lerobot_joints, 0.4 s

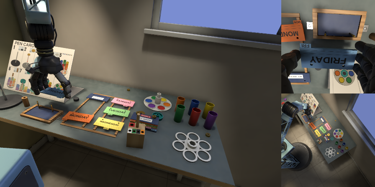R joints 1 43 20 109 -25 31 -40, 668 155 907, 0 1 -100, 25 97 1, 126, tips 0 -75 176, 30 69 179, 0 74 178, -30 74 178. Torso joints 581. Camera 55 -239 1268, 88 -4 -48, 1 -100 9
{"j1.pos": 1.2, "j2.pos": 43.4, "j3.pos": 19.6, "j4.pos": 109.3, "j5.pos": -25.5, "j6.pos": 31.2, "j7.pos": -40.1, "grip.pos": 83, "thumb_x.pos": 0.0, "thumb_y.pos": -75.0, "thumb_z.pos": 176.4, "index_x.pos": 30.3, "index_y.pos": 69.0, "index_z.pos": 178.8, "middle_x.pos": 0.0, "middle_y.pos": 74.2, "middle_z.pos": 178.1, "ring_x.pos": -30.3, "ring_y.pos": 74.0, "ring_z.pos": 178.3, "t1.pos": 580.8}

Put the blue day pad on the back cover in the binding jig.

{"j1.pos": -2.8, "j2.pos": 45.5, "j3.pos": 18.5, "j4.pos": 108.3, "j5.pos": -25.8, "j6.pos": 29.8, "j7.pos": -36.8, "grip.pos": 73, "thumb_x.pos": 0.0, "thumb_y.pos": -68.9, "thumb_z.pos": 177.6, "index_x.pos": 30.3, "index_y.pos": 68.9, "index_z.pos": 178.8, "middle_x.pos": 0.0, "middle_y.pos": 69.0, "middle_z.pos": 179.0, "ring_x.pos": -30.3, "ring_y.pos": 69.0, "ring_z.pos": 179.2, "t1.pos": 580.9}
